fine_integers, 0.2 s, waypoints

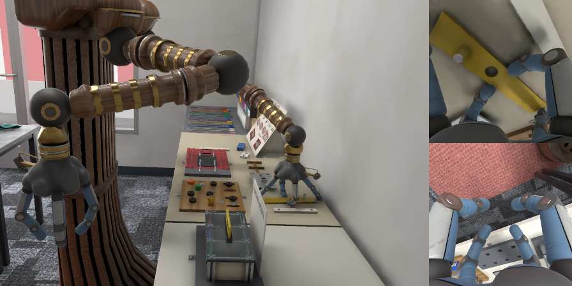R 48 -721 198, 0 0 -100, 94 34 0, 60, tips 0 -40 179, 40 0 179, 0 40 179, -40 0 179. L 727 -117 0, 0 0 -100, 12 -99 0, 38, tips 0 30 162, 142 0 161, 0 -27 161, -139 0 164. Base. Camera 349 -1459 644, 5 96 -29, 100 -3 5
4799,-72072,19850,17997,25743,27,5984,0,-3983,17870,3959,3,17876,-1,3960,17875,-3967,2,17875,72741,-11697,-47,31353,1848,-49,3767,0,3022,16166,14158,-11,16129,-25,-2706,16118,-13916,-24,16350,0,0,0

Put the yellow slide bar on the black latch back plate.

4774,-72063,19852,17997,25744,32,5969,0,-3942,17904,3957,3,17937,-1,3958,17936,-3961,2,17936,72755,-11728,186,31356,1853,-15,2267,0,790,14552,13378,-11,16706,-25,743,13271,-13267,-24,16852,-4,6,0
